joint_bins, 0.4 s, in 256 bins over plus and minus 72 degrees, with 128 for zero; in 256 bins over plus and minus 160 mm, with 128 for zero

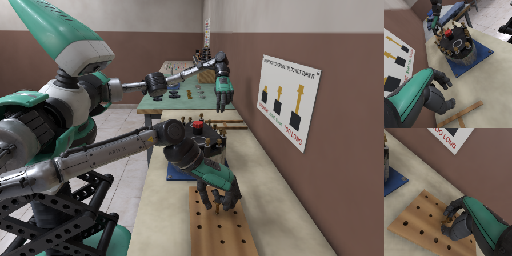R joints 137 80 -113 117 71 -62 43, 566 -319 52, 5 -1 -100, 100 0 5, 24, tips 15 27 124, 24 66 125, 6 66 125, -10 40 66, -21 40 60. L joints 104 32 -54 49 100 -103 -68, 647 225 118, -1 2 -100, 0 100 2, 30, tips 15 -24 124, 24 -69 125, 6 -69 125, -10 -40 66, -21 -39 60. Torso joints 116. Base. Camera 485 -762 429, 4 92 -38, 100 -4 1

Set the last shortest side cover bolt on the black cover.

128 128 128 128 128 128 128 35 128 133 128 128 124 128 128 124 128 128 128 128 128 128 128 128 128 128 128 128 128 128 79 128 128 128 128 128 128 128 128 128 128 128 128 128 128 128 128 128 128 128
